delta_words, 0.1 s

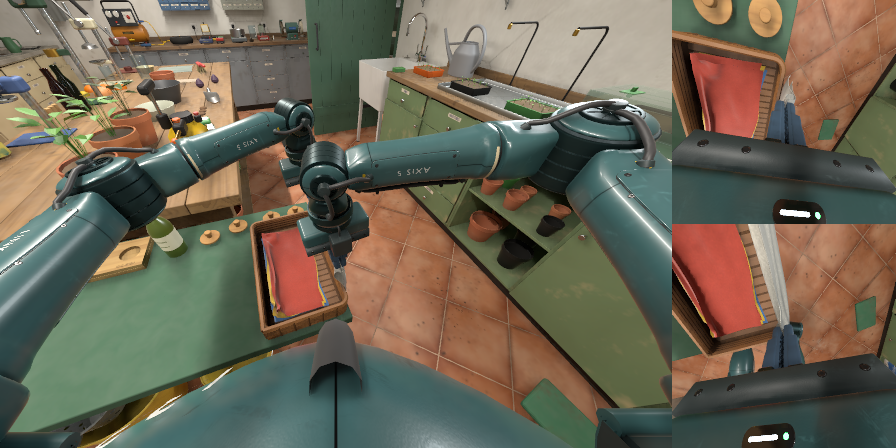R 6 367 265, 10 99 3, 94 -11 33, 3. L -59 367 458, 11 99 3, 94 -11 32, 2. Base. Head 0 45. Camera 1296, 0 71 71, 100 0 0

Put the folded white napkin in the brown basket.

R left 14 down 6 near 6 tipaway 1 tipright 1 open 3 L left 14 down 6 near 5 tipright 1 close 2 B500500500 E501499
